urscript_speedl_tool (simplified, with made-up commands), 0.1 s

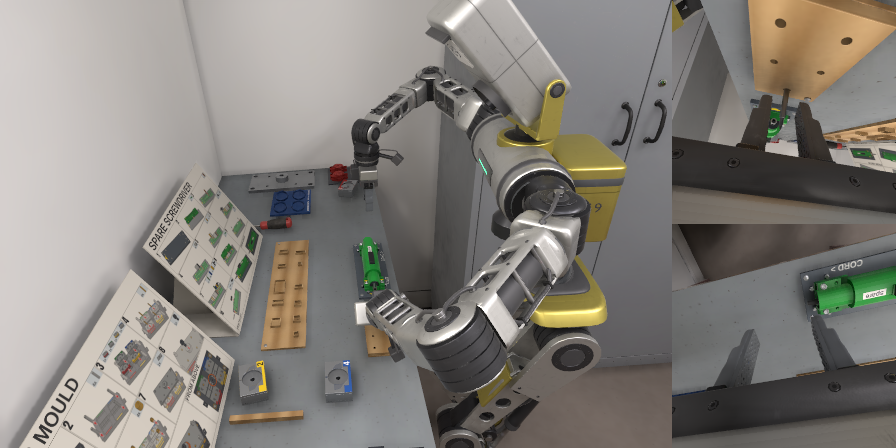R 50 627 1136, 0 100 0, 3 0 -100, 55. L 49 720 769, -2 71 71, -100 0 -3, 26. Base. Camera 758, -4 52 85, 100 7 0

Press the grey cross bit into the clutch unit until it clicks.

right: speedl(in_tool([0.000, 0.000, 0.000, 0.00, 0.00, 0.00]), a=5)
right: rq_move(126)
left: speedl(in_tool([0.000, 0.000, 0.000, 0.00, 0.00, 0.00]), a=5)
left: rq_move(195)
set_base([0.000, 0.000, 0.00])
